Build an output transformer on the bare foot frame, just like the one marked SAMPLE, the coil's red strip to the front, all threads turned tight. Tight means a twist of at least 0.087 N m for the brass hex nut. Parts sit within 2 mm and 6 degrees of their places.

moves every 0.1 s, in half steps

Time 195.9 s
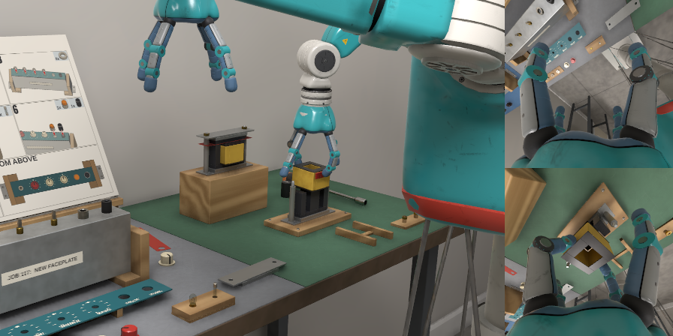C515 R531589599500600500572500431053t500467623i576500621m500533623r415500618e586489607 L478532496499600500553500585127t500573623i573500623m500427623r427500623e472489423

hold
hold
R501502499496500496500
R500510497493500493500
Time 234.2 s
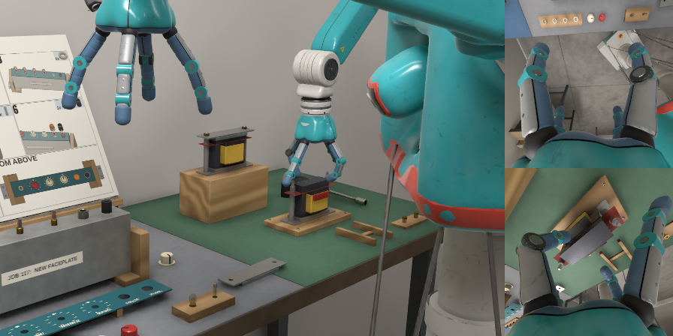C515 R532592596504600500577497437063t500458621i592500612m500535615r405500610e570489631 L469532445499600500503500600127t500573623i573500623m500427623r427500623e500489379

R473478439500502500500t500504497
R466500424499502501500t500506495m500498498
R463512415t500507493
R462516414500502503500m500495496e394550481
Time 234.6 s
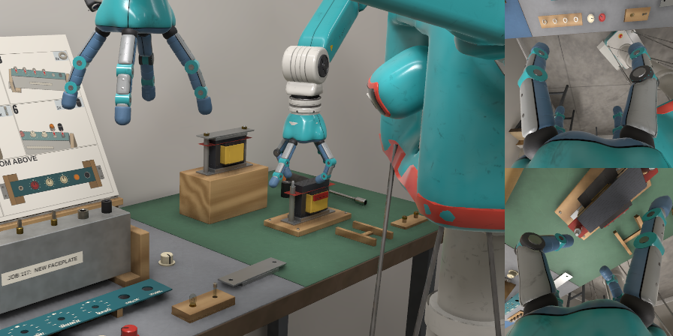C515 R526590583504600500577497436056t500464617i592500612m500534614r405500610e556496630 L469532445499600500503500600127t500573623i573500623m500427623r427500623e500489379

R462520414e391552470
R463520412t500501498m500496498e394552462
R463520412499502501500t500502498e403552453
R462520414500502503500t500503499
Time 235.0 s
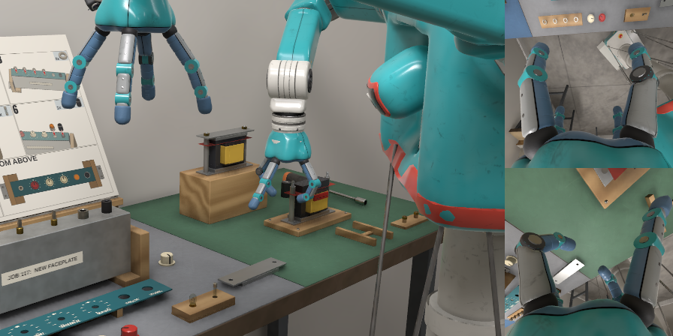C515 R516596561502600500576498435047t500468612i592500612m500529611r405500610e533507622 L469532445499600500503500600127t500573623i573500623m500427623r427500623e500489379

R465522416500502503500
R465520416t500499501i504500497m500498499r499500499
R468522422t500501500i504500496m500499500
R469522426500502503500t500499500i503500497m500499500e445536433
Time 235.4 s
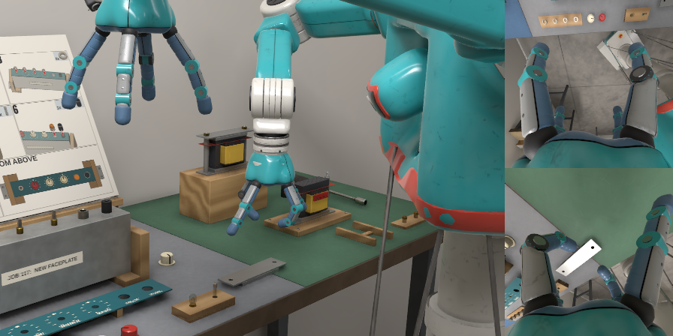C515 R508601543501600500576499435045t500470612i594500610m500528611r406500610e517518608 L469532445499600500503500600127t500573623i573500623m500427623r427500623e500489379

R473522436i501500499r499500499
R478522446t500502499i502500499m500501500r498500498
R486520463t500500499i501500500m500499500
R493516479t500499500i498500501r499500499
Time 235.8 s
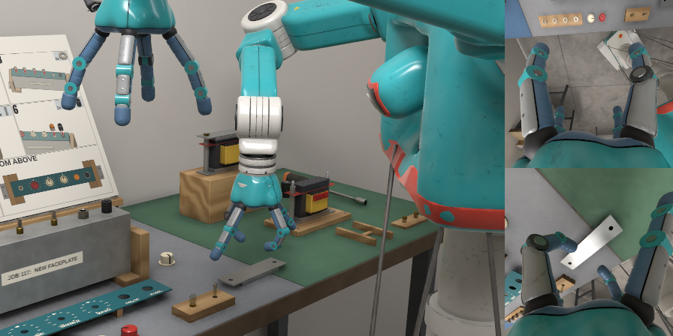C515 R503606531501600500575500434044t500471611i596500608m500528611r406500611e509524597 L469533445499600500503500600127t500573623i573500623m500427623r427500623e500489379

R499508490t500499501i498500501m500499500
R501502499i498500501
Rt500501500
hold
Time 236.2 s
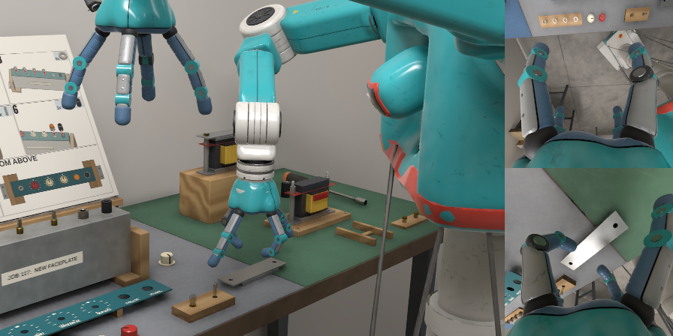C515 R503608530500600500575500434044t500470612i593500610m500527611r407500612e509526596 L469532445499600500503500600127t500573623i573500623m500427623r427500623e500489379

hold
R503514497t500502499m500497499r499500499
R504530496t500503498i498500502m500495497r502500501
R504534496t500501500i503500498m500502501r497500497
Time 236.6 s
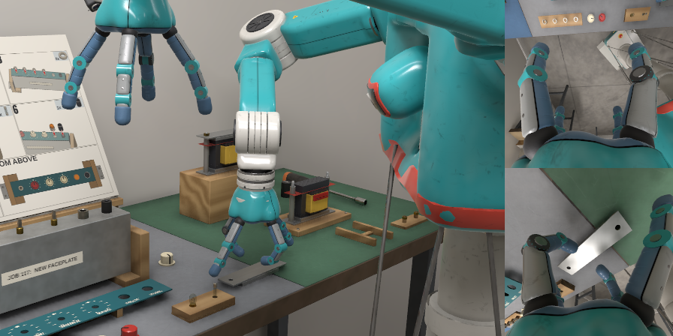C515 R503612529500600500575500434038t500472610i593500611m500524609r410500614e509528595 L469532445499600500503500600127t500573623i573500623m500427623r427500623e500489379

R503532497m500504501r495500496
R501526499r492500493e500514492
R503520500r494500495e500510494
R503510500r497500497e501506499
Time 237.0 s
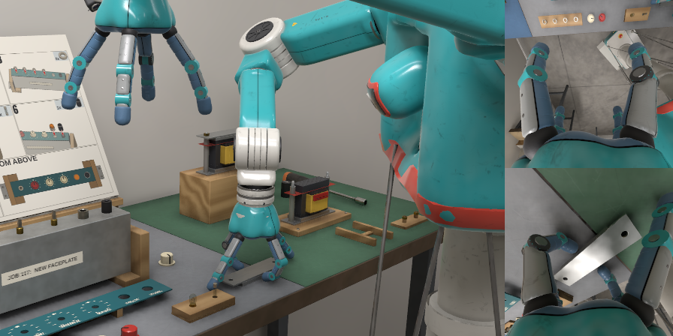C515 R503618529500600500575500434043t500472611i596500609m500528611r404500609e509532593 L469532445499600500503500600127t500573623i573500623m500427623r427500623e500489379

R503502500r499500499
Rt500505500m500496500
Rt500506500
Rm500496501
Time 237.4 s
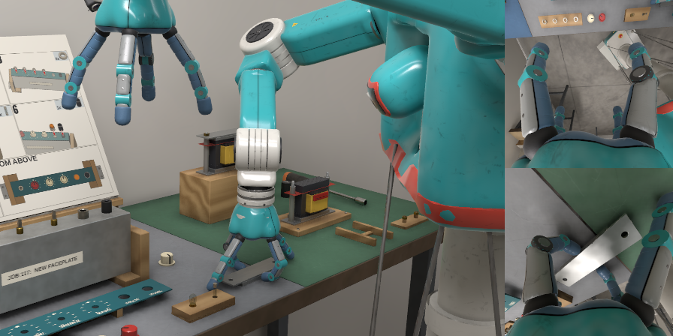C515 R503618529500600500575500434036t500476611i596500609m500525610r404500608e509532593 L469532445499600500503500600127t500573623i573500623m500427623r427500623e500489379

Rt500503501m500496501
Rt500498501m500496501
Rm500495500
Rt500501499m500497499r501500501
Rt500505497i496500503m500494496r504500503
Rt500509496i495500504m500490494r505500504
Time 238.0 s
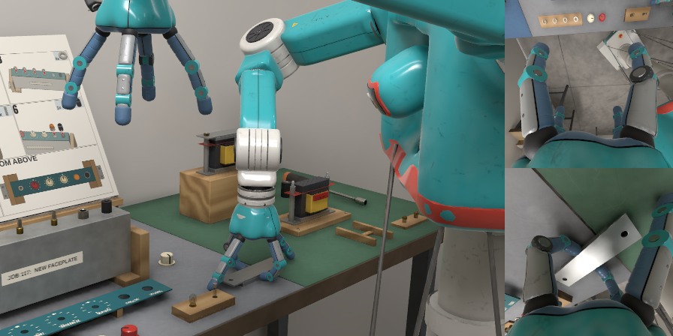C515 R503618529500600500575500434032t500477610i595500609m500522610r405500609e509532593 L469532445499600500503500600127t500573623i573500623m500427623r427500623e500489379

Rt500508496i495500504m500489494r505500504
Rt500508496i495500504m500489494r505500504
Ri495500504m500488494r505500504
Ri495500504r505500504
Rt500508496i495500504r505500504
hold
R500498500
R500490500
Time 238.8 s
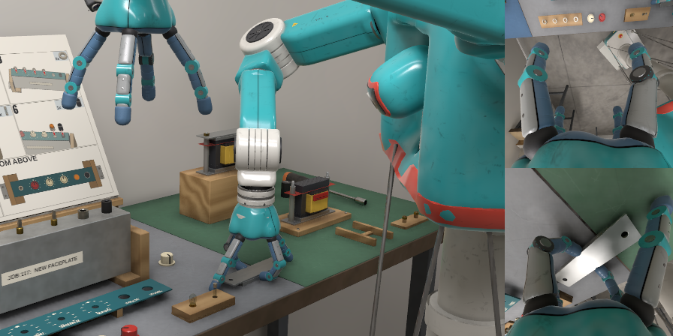C515 R503618529500600500575500434030t500478610i592500612m500521610r408500612e509532593 L469532445499600500503500600127t500573623i573500623m500427623r427500623e500489379

R501482501
R504472504i494500504r506500504
R506462511i494500504r506500504
R514458534499502501500
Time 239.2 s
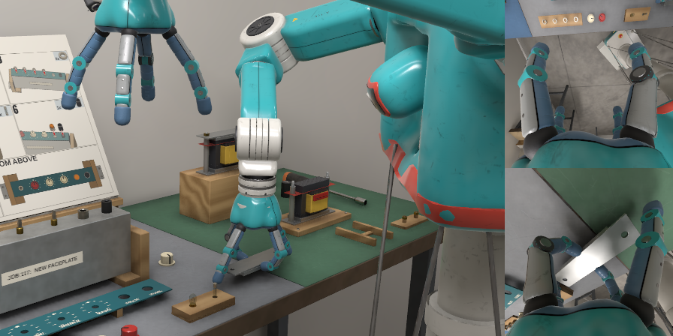C515 R504613530500600500575500434030t500478610i586500617m500521610r415500617e510529596 L469532445499600500503500600127t500573623i573500623m500427623r427500623e500489379

R524458558i494500503r505500503
R531458574e539450565
R534460579i496500502
R532460581500502500500i495500502r502500501
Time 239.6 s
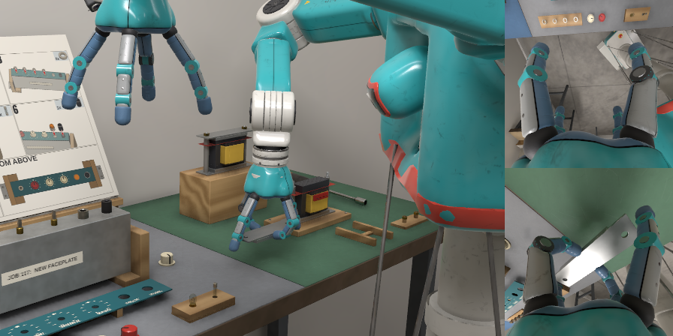C515 R508605543499600499574500433030t500478610i580500620m500521610r419500620e518519610 L469532445499600500503500600127t500573623i573500623m500427623r427500623e500489379

R535462584
R537462585501502499500
R537462585
R535462586r502500501e592436544
